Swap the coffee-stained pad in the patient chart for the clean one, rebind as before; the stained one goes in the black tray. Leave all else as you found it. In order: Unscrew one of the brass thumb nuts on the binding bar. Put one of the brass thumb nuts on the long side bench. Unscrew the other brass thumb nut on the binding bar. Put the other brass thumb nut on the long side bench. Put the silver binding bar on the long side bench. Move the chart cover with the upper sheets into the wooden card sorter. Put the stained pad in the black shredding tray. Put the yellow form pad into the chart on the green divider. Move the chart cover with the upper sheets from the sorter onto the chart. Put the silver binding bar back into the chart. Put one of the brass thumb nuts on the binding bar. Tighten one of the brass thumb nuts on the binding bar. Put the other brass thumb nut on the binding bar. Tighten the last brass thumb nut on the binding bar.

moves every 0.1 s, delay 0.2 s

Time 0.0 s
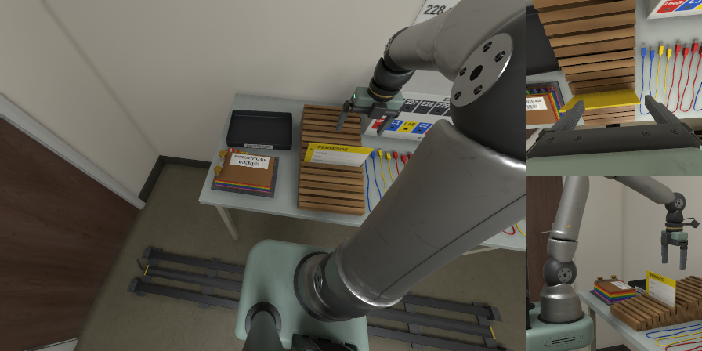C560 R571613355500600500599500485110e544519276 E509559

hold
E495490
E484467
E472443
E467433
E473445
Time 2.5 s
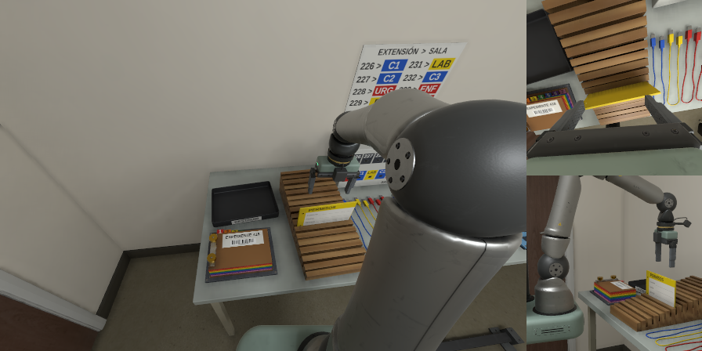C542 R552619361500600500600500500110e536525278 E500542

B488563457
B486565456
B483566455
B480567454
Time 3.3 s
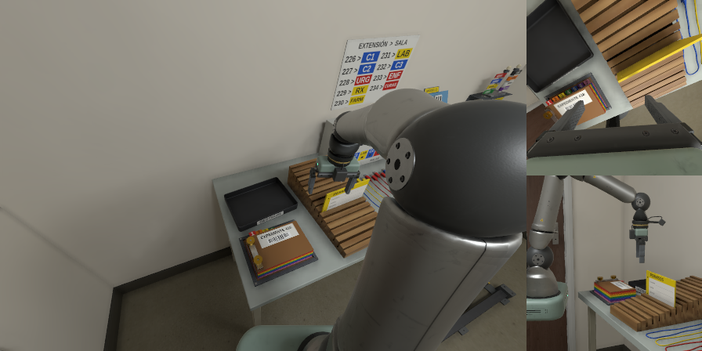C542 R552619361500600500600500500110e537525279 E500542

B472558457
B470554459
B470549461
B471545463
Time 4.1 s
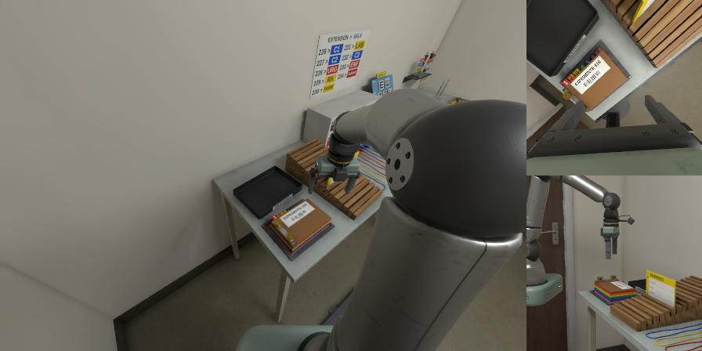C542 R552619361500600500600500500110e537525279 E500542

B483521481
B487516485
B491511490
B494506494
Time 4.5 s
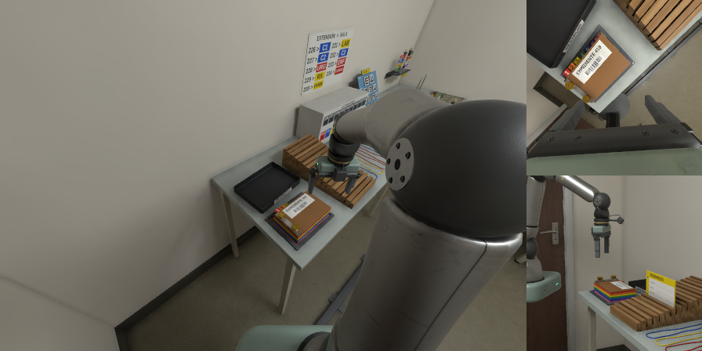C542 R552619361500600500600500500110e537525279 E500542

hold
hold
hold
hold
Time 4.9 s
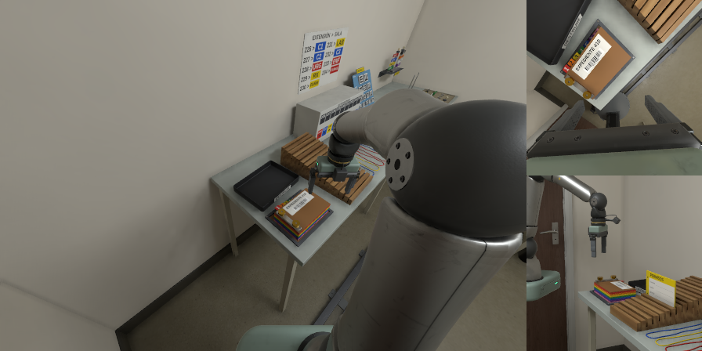C542 R552619361500600500600500500110e537525279 E500542

hold
hold
R500503500
R500510500e500509500
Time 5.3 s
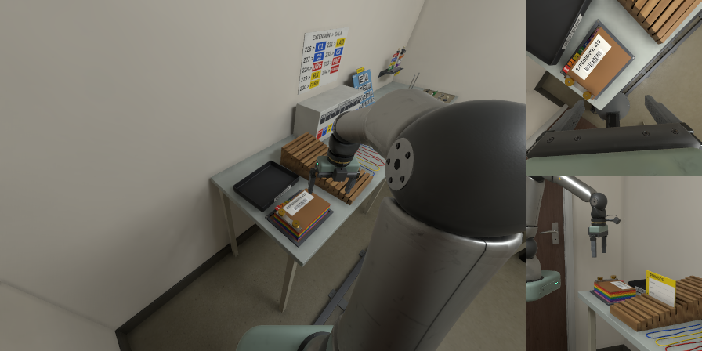C542 R552619361500600500600500500110e537525279 E500542

R500517500e500518500
R500523500e500521500
R500524500e500521501
R500522500e500521501
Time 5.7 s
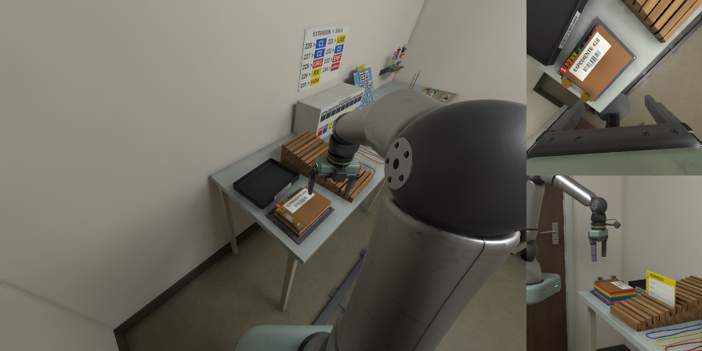C542 R552620361500600500600500500110e537524279 E500542

R500519500e500520500
R500519500e500520500
R500520500e500520500
R500517500e500520499
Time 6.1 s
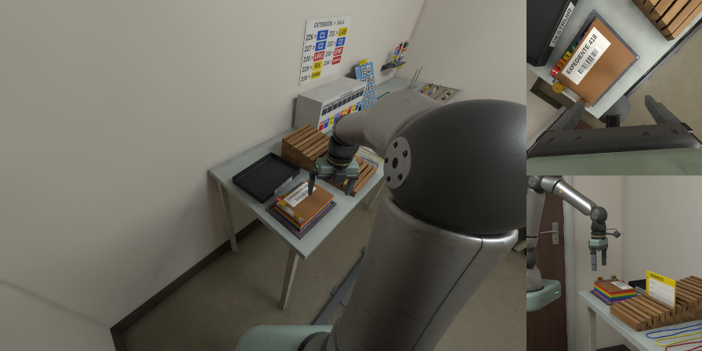C542 R552620361500600500600500500110e537524279 E500542

R500511500e500517497
hold
hold
hold
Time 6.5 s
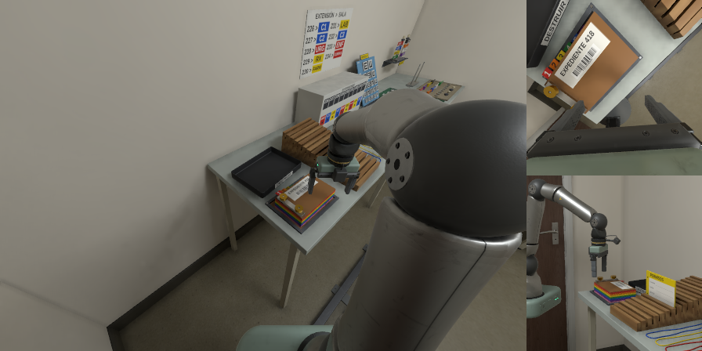C542 R552619361500600500600500500110e537525279 E500542

hold
hold
hold
R500500500500501500500
R499501500500503500500
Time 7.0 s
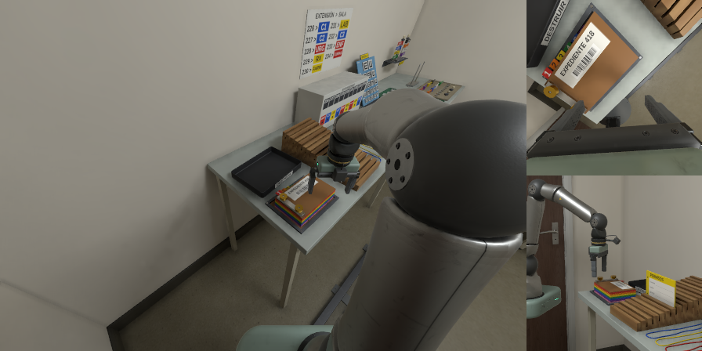C542 R552619361500600500600500500110e537525279 E500542

R498501500500506500500
R497501499500509500500
R496501499500512500500
R495501499500514500500
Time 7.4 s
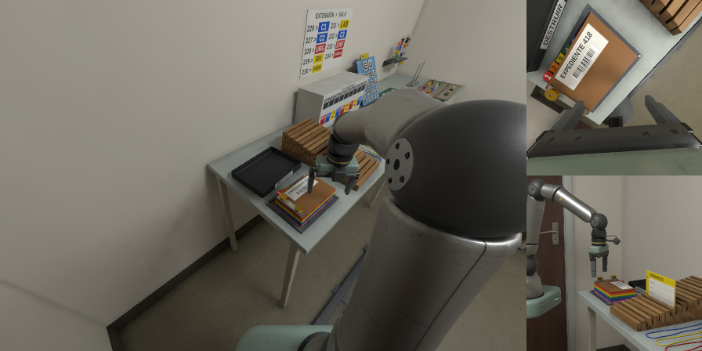C542 R551619361500600500600500493110e536525279 E500542

R494501499500516501500
R494502498500519501500e504500499
R494502498499521500500e504500499
R493502498499523500500e502500499
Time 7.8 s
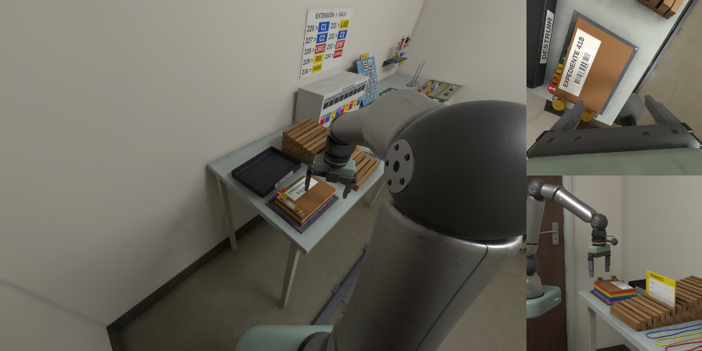C542 R549619360499600500595501470110e536525278 E500542

R490502498500525500500e501499498
R492502497500527500500e501499497
R491502497500528500500e500500498
R490502498500528500500e500500498
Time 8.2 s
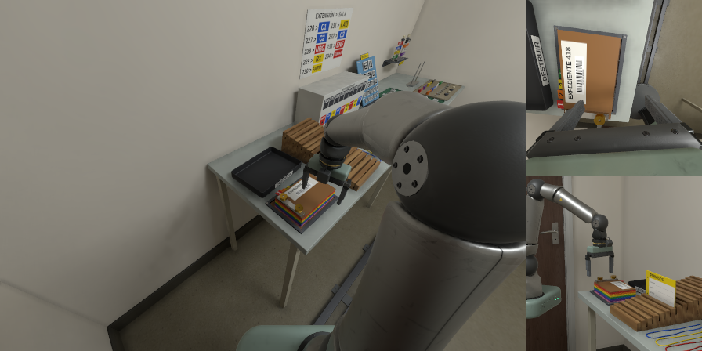C542 R546620359499600499581500441110e537525277 E500542

R490501497500529500500e501499498
R491502497500531500500e501499497
R490502497500531500500e500500498
R490502496500531500500e500500497
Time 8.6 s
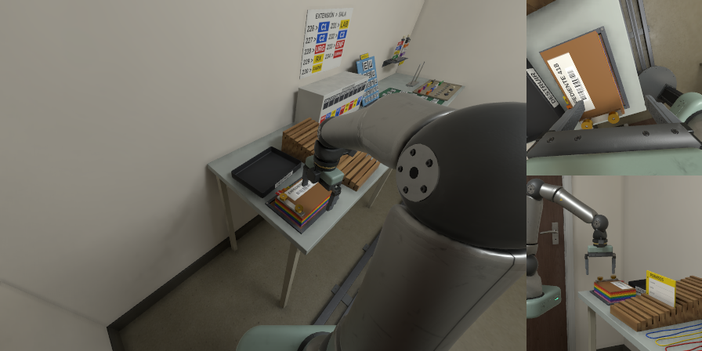C542 R541621358499600500543500410110e537525276 E500542

R490501496500531500500e501499497
R490502496500530500500
R491502497499530500500
R491501497500529500500
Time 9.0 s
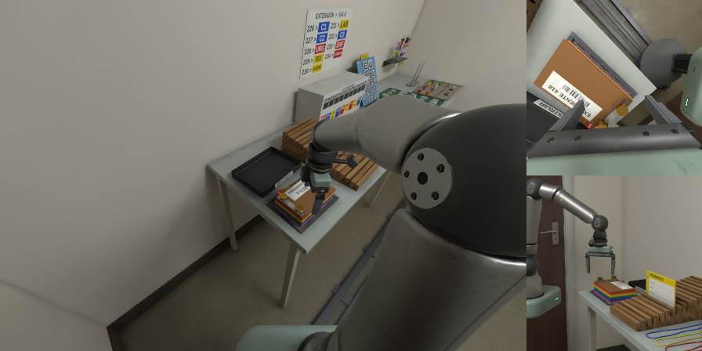C542 R537622356499600500496500400110e538524275 E500542

R491501497500528500500
R492501496500526500500e502500497
R493502497500524500500e503500497
R494501497500523500500e501500498
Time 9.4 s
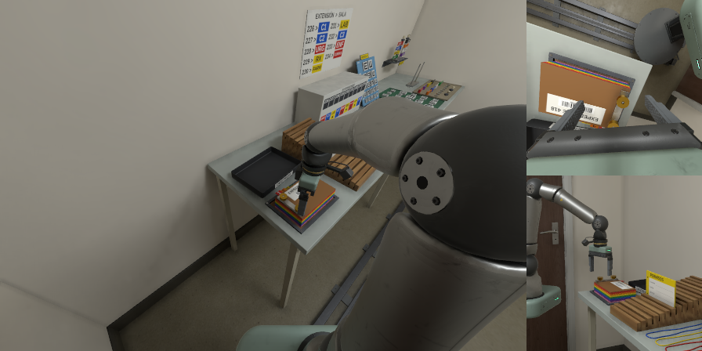C542 R533623355499600499454499411110e537524274 E500542

R493501497500521500500e500499498
R494501497500518500500
R495501497500516500500
R496500498500514500500
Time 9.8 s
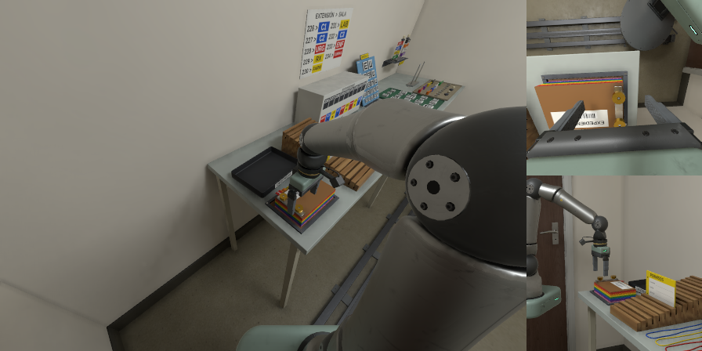C542 R530623353500600500427500432110e537524273 E500542

R497500499500511500500
R497501499500508500500
R498501499500505500500
R499500499500503500500
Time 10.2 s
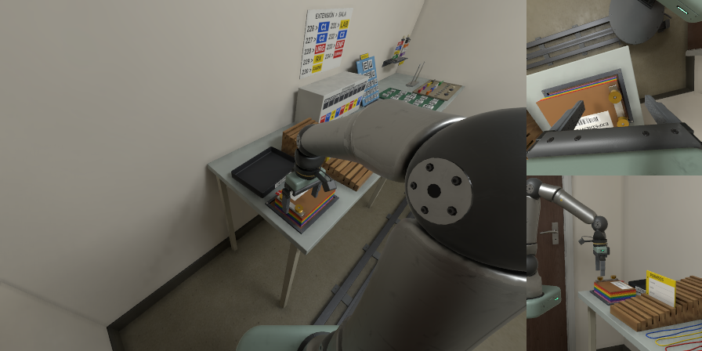C542 R528623353500600500415500448110e537524272 E500542

hold
hold
R501506500500500500460
R501513501500500500460
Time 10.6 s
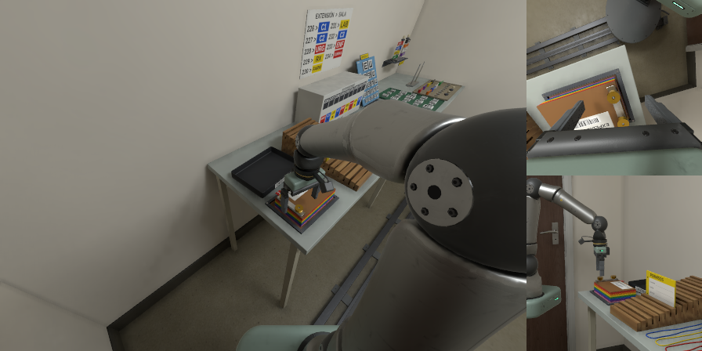C542 R528624352500600500413500452110e537524272 E500542

R501517501500500499460
R501517500500500499472
R500511500
R500505501
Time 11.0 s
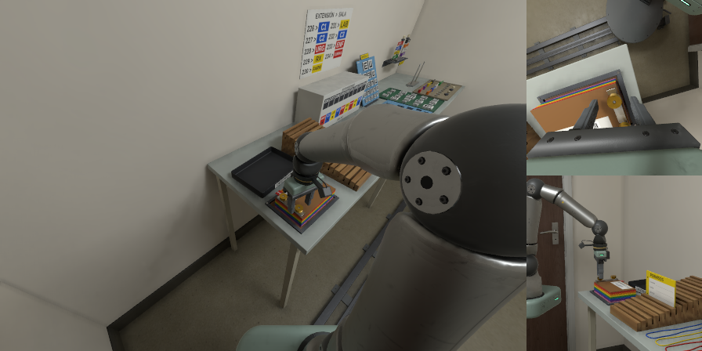C542 R528629352501600500413500452044e537524275 E500542

R500501500
hold
R500499500500500500460
R500500500500500500460
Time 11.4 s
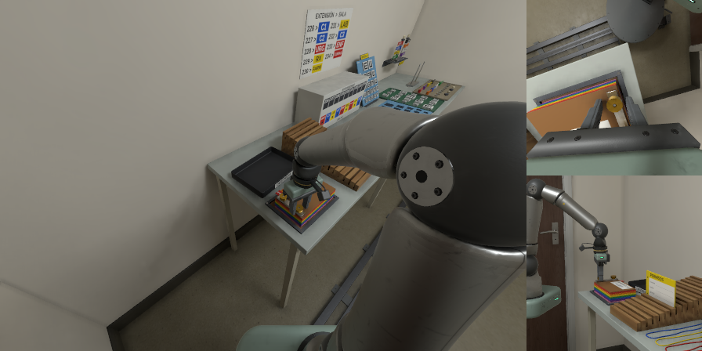C542 R528632352501600500413500452042e538525277 E500542

R500500500500500500490
R500500500500500500490
R500500500500498500490
R500500500500492500500
R500500500500482500500
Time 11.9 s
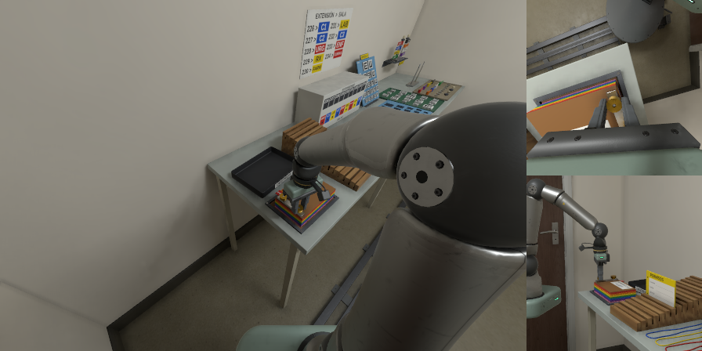C542 R528631352500600500413500451026e538525277 E500542

R500500500500468500500e505501500
R500500500500455500500
R501500500500448500500
R500500501500446500500
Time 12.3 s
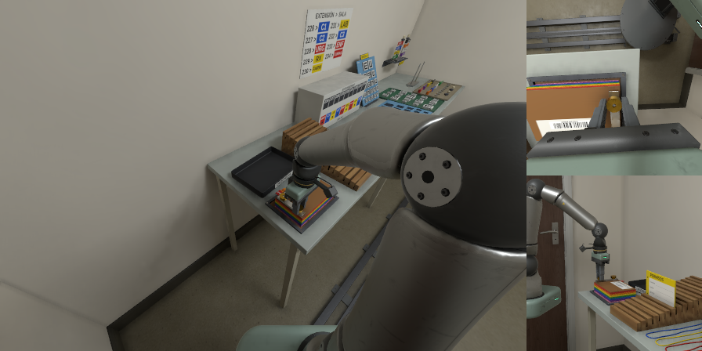C542 R528631352501600500429500430026e539525276 E500542

R500500501500446500500
R500500501500446500500
R500500501500446500500
R500500501500446500500
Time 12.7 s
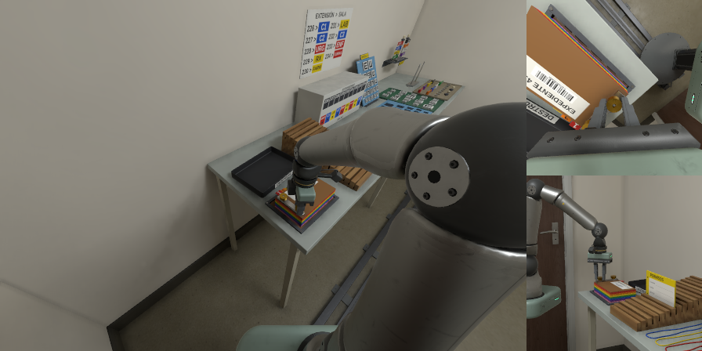C542 R528631352500600500512500401026e540525276 E500542

R500500501500445500500
R500500501500445500500
R500500501500446500500e507500502
R500500501500446499500
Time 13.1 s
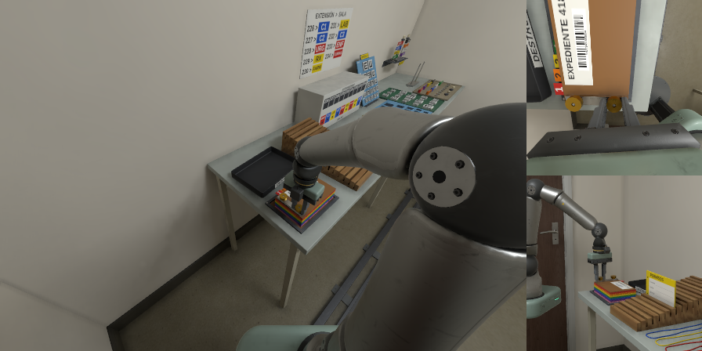C542 R528631352500600500575500434026e540525276 E500542

R500500501500446499500
R500500501500446500500
R500500501500445500500
R500500501500445500500
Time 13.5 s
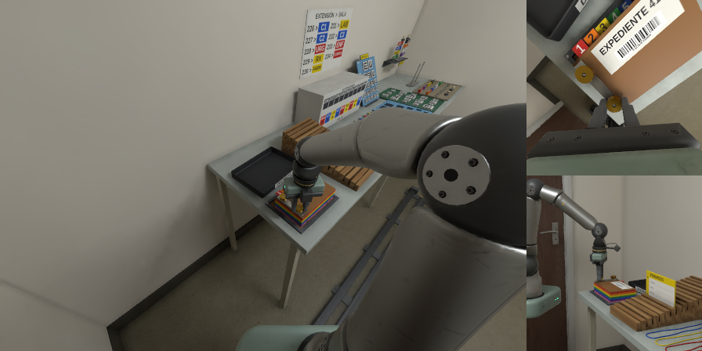C542 R528631352500600500598500522026e543525277 E500542

R500500501500446500500
R500500501500446500500
R500500501500446500500e509502502
R500500501500446500500
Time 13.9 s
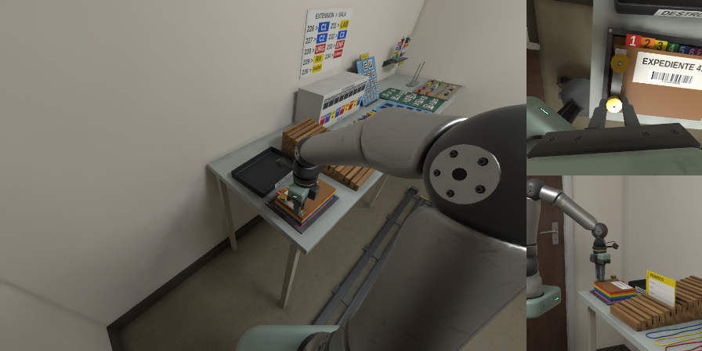C542 R528631352500600500549500587026e544525277 E500542

R500500501500446500500
R500500501500446500500
R500501500500445500500e514503503
R500501500500446500500
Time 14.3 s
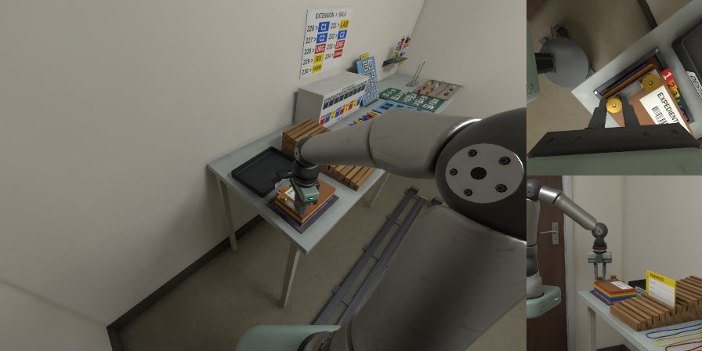C542 R528631352500600500469500595026e548526278 E500542

R500501500500452500500
R500501500500459500500
R500501500500472500500
R500501500500486500516
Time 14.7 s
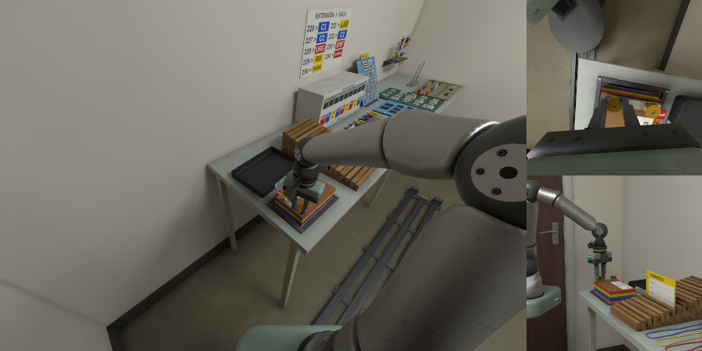C542 R528631353500600500415500553026e554527279 E500542

R500501500500495500500
hold
hold
R500500500500501500500
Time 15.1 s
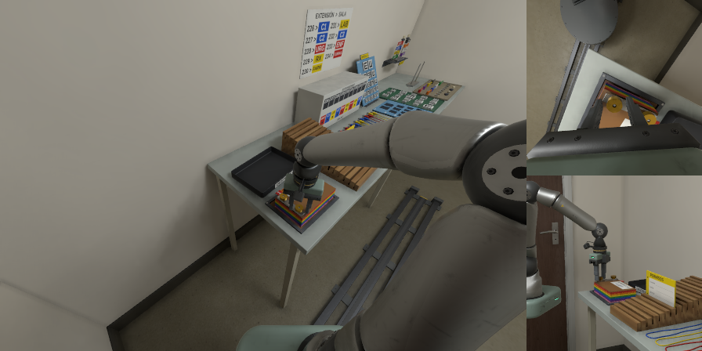C542 R528631352500600500404500527042e557528279 E500542

R500500500500508500500
R500500500500517500500
R500500500500531500500
R500499500500544500500
R500499500500550500500
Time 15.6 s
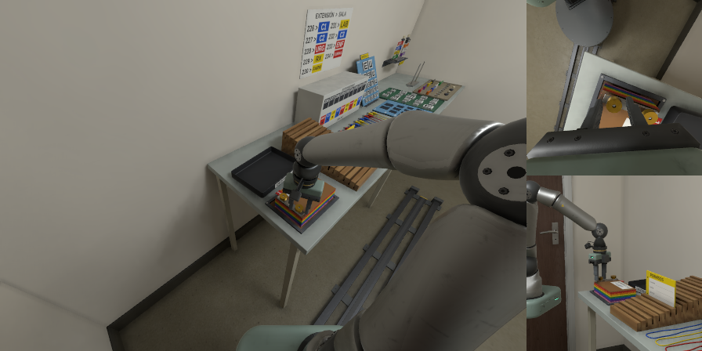C542 R528631352500600500408500540042e555527279 E500542

R500500500500553500500
R500500500500554500500
R500500500500554500500
R500500500500554500500
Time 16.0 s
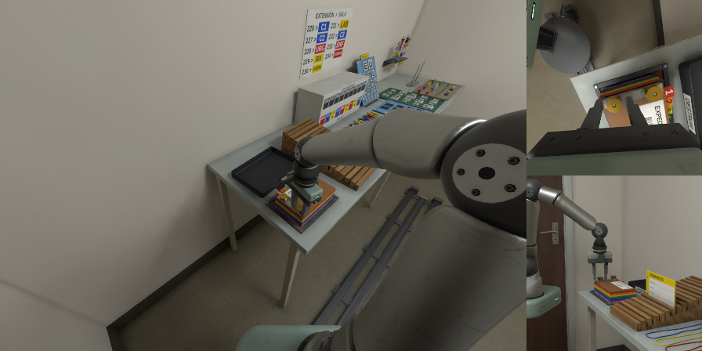C542 R528631352500600500459500591042e548526278 E500542

R500500500500554500500
R500500500500554500500
R500500500500554500500
R500500500500554500500
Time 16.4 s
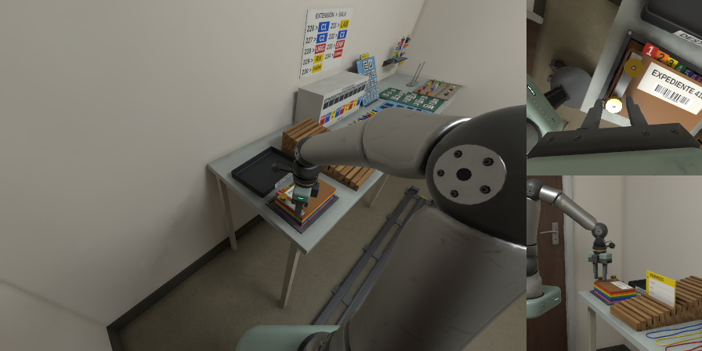C542 R528631352500600500540500591042e544525277 E500542

R500500500500554500500
R500500500500554500500
R500500500500554500500
R500500500500554500500
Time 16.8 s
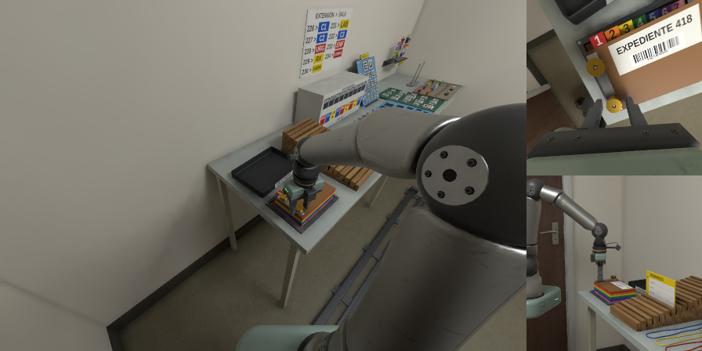C542 R528631352500600500595500532042e542525277 E500542

R500500500500554500500
R500500500500554500500e501500500
R500500500500554500500
R501500500500554500500
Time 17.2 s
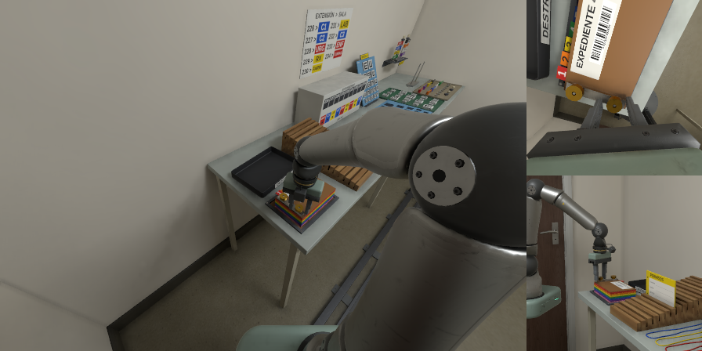C542 R528631352500600500592500460042e540525277 E500542

R500500500500554500500
R500500500501554500500
R499500500501554500500
R499500500500554500500
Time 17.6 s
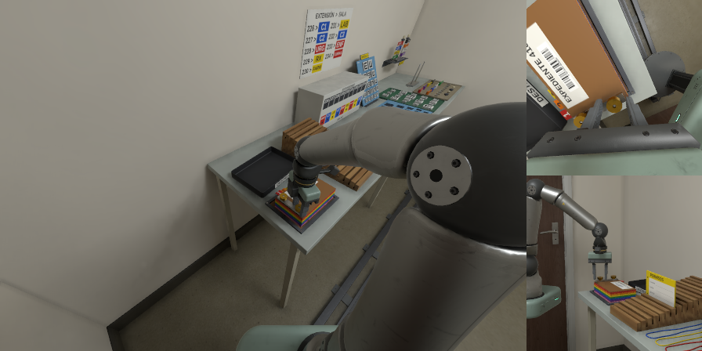C542 R528631352500600500532500405042e540525277 E500542

R500500500500553500500
R501500500500548500500
R500500500500541500500
R500500500500527500500
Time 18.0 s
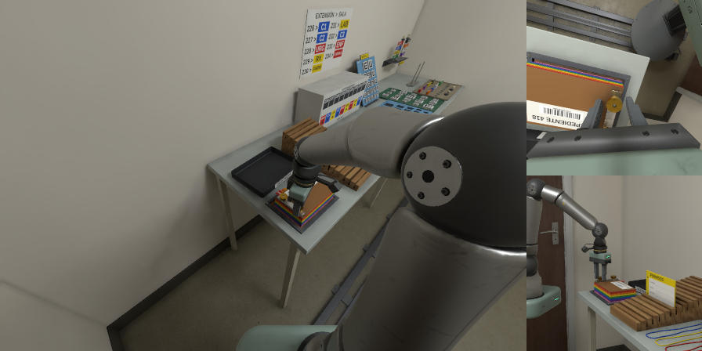C542 R528631352500600500443500418042e539525276 E500542

R500499500500514500500
hold
R500500500500501500500
hold
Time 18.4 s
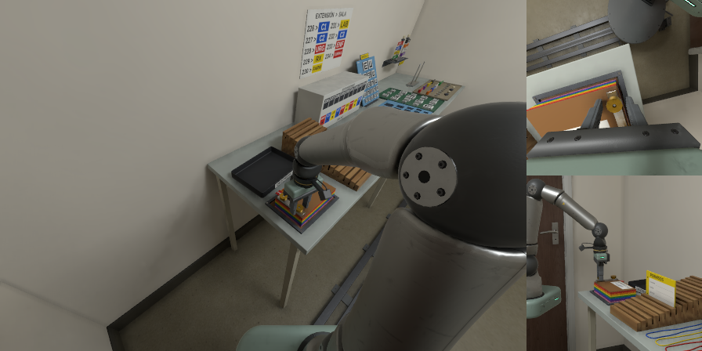C542 R528631353500600500413500450042e538525276 E500542

hold
R499500500501500500500
R499500500501500500460
R499500500500500500460
R500500500500500500464
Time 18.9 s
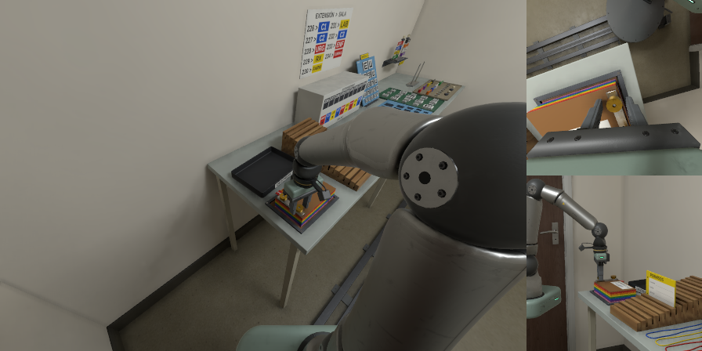C542 R528631352500600500413500451042e538524276 E500542

hold
R500500500500499500500
R500500500500492500500
R500500500500483500500
R500500500500469500500
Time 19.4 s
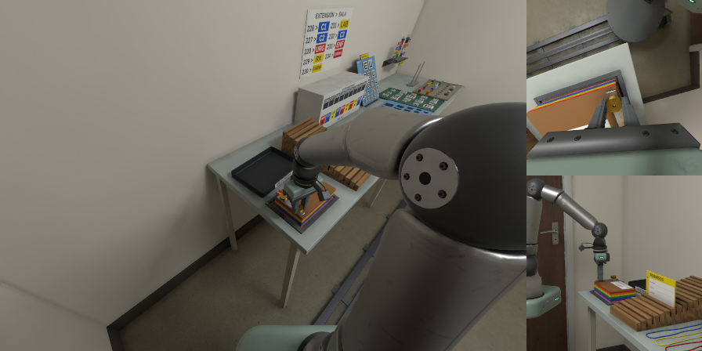C542 R528631352500600501413500451026e538524276 E500542

R500500500500456500500
R500500500500450500500
R500500500500447500500
R500500500500446500500e505500501
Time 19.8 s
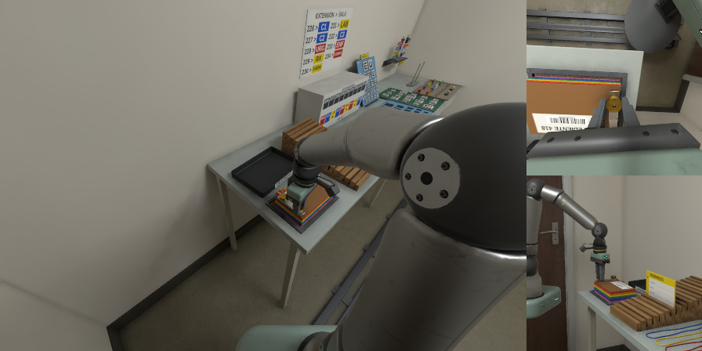C542 R528631352500600501444500417026e538524276 E500542

R500500500500446499500
R500500500500446499500
R500500500500445500500
R500500500500446500500
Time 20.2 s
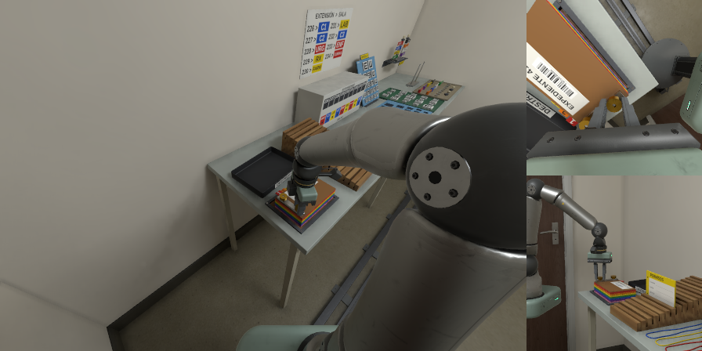C542 R528631352500600500512500401026e540525276 E500542

R500500501500446499500
R500500501500446499500
R500500501500446500500
R500500501500446500500e506501501
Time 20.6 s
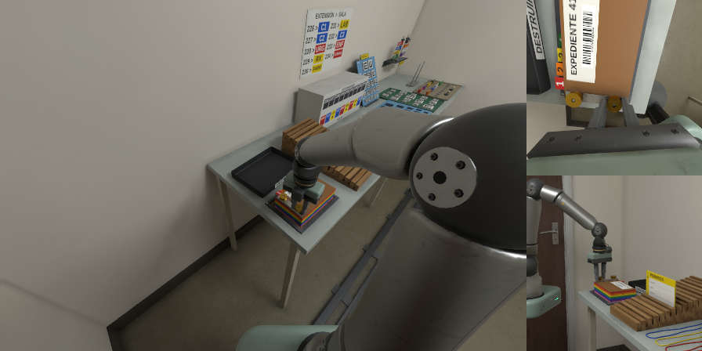C542 R528631352500600501587500451026e540525276 E500542

R500500501500445499500
R500500501500445499500
R499501501500446500500
R499501501501446500500
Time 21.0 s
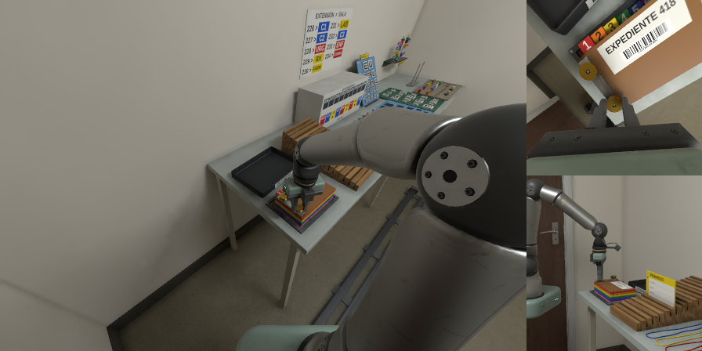C542 R528631352500600500595500532026e542525277 E500542

R499501501501446500500
R499501500500446500500e508501501
R499501500500446500500
R499501500500446500500
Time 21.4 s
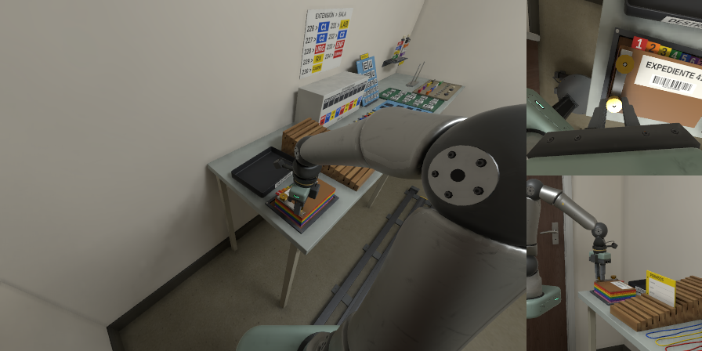C542 R528631352500600500540500592026e544525277 E500542

R499501500500446500500
R499501500500446500500e511502502
R499501500500446500500
R499501500500451500500
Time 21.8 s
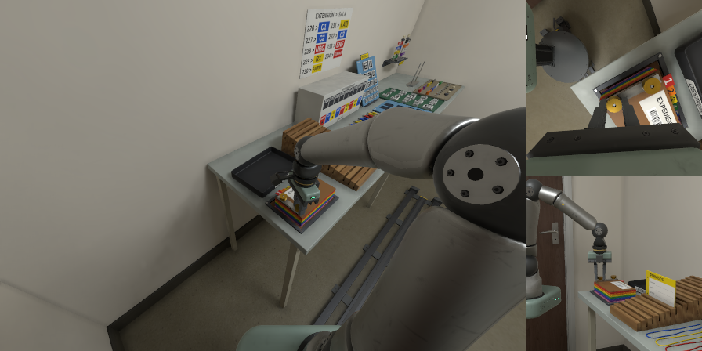C542 R528631352500600500459500591026e547525277 E500542

R499501500500458500500
R499501500500472500500
R500501500500486500516
R500501500500495500500
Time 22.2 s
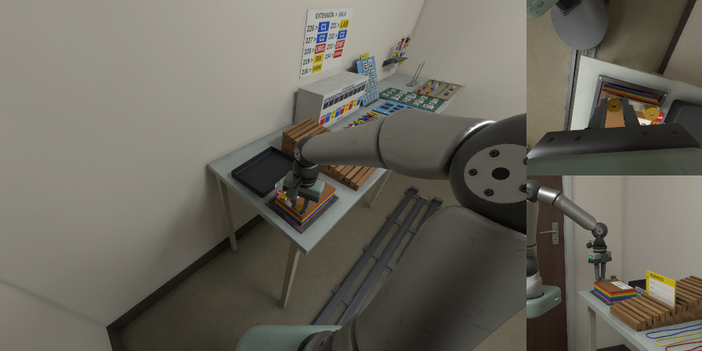C542 R528631353500600500408500539026e552526278 E500542

hold
hold
R500500500500501500500
R500500500500508500500
R500500500500517500500
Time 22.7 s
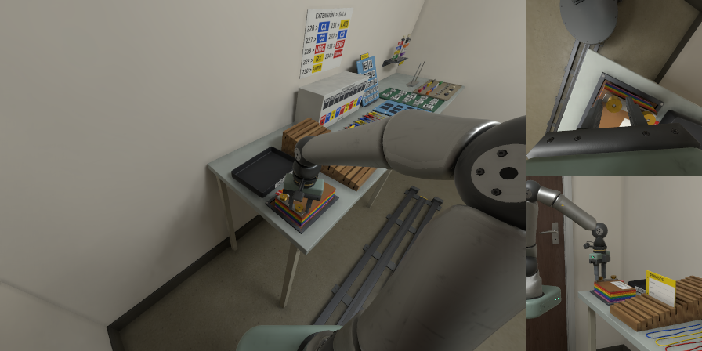C542 R528631353500600500404500527042e553527278 E500542

R500500500500531500500
R500500500500544500500
R500500500500551500500
R500500500500553500500
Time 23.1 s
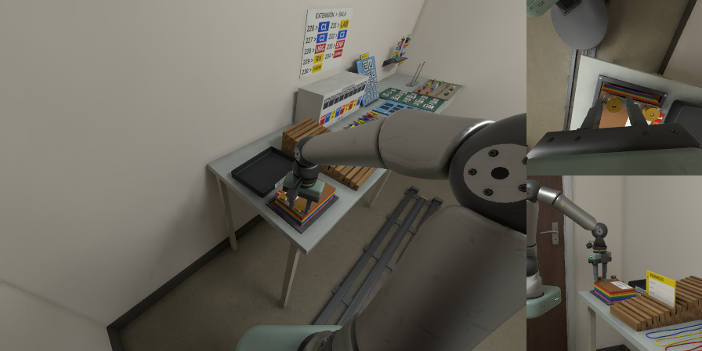C542 R528631352500600500415500553042e551526278 E500542

R499500500500554500500
R500500500500554500500
R500500500500554500500
R500500500500553500500
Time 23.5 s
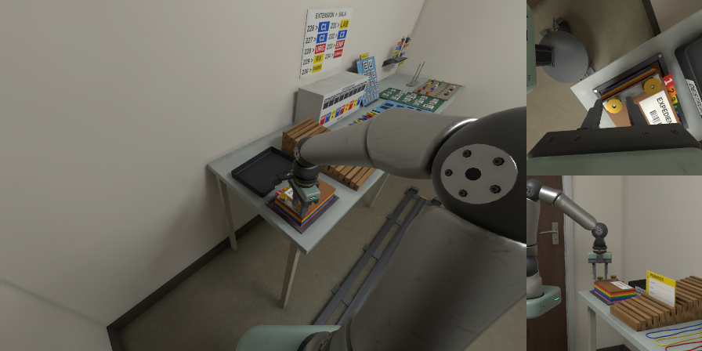C542 R528631352500600500469500595042e546525277 E500542

R500500500500554500500
R500500500500554500500
R500500500500554500500
R500500500501554500500e499499499
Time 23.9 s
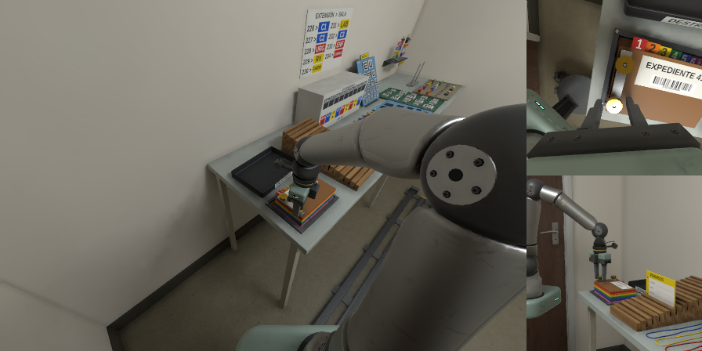C542 R528631352500600500549500587042e543525277 E500542

R500500500501554500500
R501500500500554501500
R500500500500554501500
R500500500500554500500
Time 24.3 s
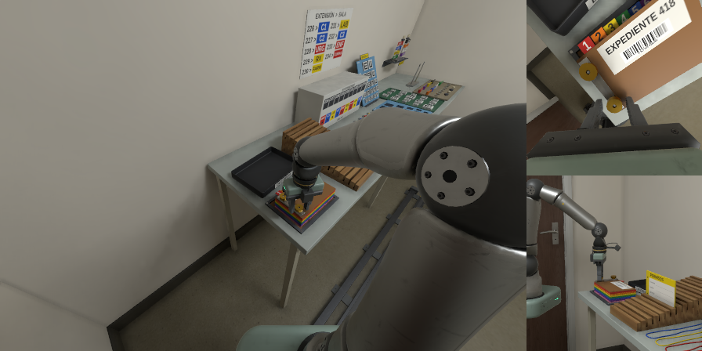C542 R528631352501600501599499511042e542525277 E500542

R500500500500554500500
R500500500500554501500
R500500500500554501500
R500500500500554500500
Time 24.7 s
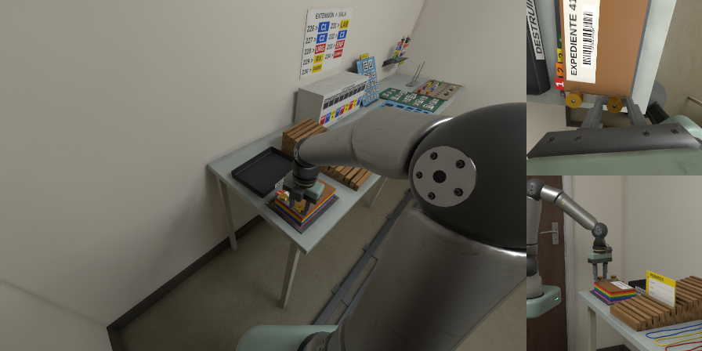C542 R528631352500600501575500434042e540525276 E500542

R500500500500554500500
R500500500500554500500
R500500500500554500500
R500500500500553500500
